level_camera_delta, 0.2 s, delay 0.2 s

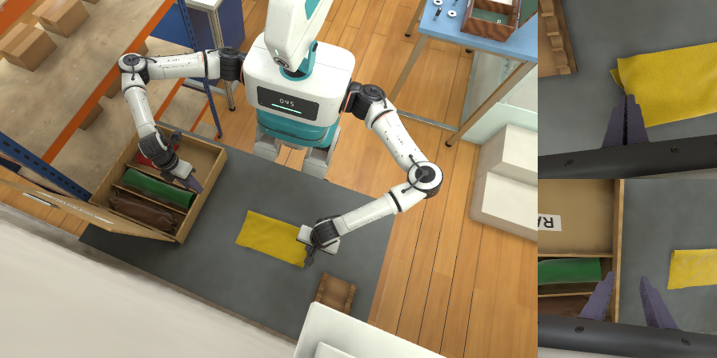R -283 1020 424, 23 97 -9, 86 -24 -45, 43. L 123 1147 238, -9 99 4, -92 -10 37, 2. Base. Camera 1983, -2 91 41, 100 2 0

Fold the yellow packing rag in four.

R500500500 L488491504500499500498 B500500500
